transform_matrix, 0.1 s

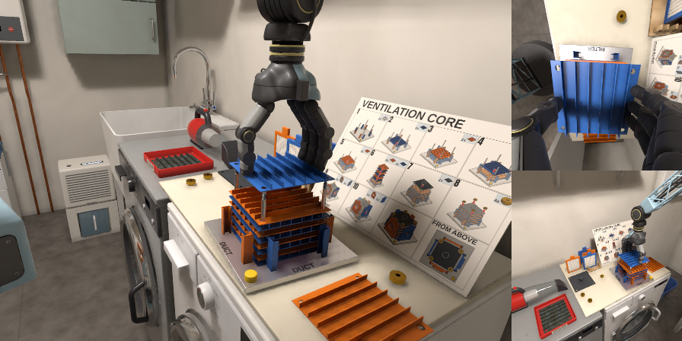R 583 -168 196, 1 -1 -100, 91 -42 1, 114, tips 0 -71 176, 30 67 178, 0 67 178, -30 67 178. Base. Camera 92 -519 402, 71 60 -36, 65 -76 3
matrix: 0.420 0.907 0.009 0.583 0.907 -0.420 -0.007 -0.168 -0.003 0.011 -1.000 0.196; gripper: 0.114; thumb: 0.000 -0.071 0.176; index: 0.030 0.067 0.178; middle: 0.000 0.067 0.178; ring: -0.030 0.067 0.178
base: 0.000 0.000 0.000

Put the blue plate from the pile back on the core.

matrix: 0.420 0.908 0.009 0.583 0.908 -0.420 -0.008 -0.168 -0.003 0.012 -1.000 0.191; gripper: 0.100; thumb: 0.000 -0.054 0.177; index: 0.030 0.056 0.179; middle: 0.000 0.058 0.179; ring: -0.030 0.058 0.179
